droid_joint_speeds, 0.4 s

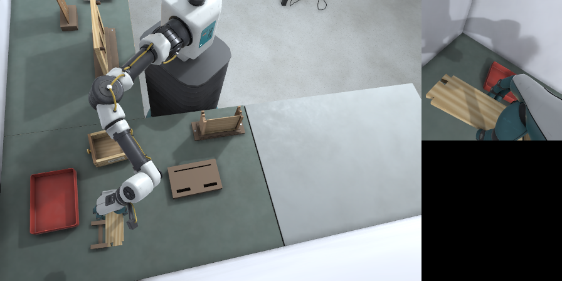R joints -16 102 79 71 -89 128, 319 -750 1000, 8 -7 -99, -66 -75 0, 54, tips 15 9 125, 24 78 125, 6 78 125, -10 42 57, -22 41 52. Torso joints 301. Base. Camera 596 -732 2078, -18 37 -91, 75 65 11

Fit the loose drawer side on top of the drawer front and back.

[-0.01, 0.02, 0.00, 0.01, 0.00, 0.00, 0.59, 0.000, 0.000, 0.000, 0.000, 0.000, 0.000, 0.000, 0.000, 0.000, 0.000, 0.000, 0.000, 0.000, 0.000, 0.000, 0.009, 0.000, 0.000, 0.000]
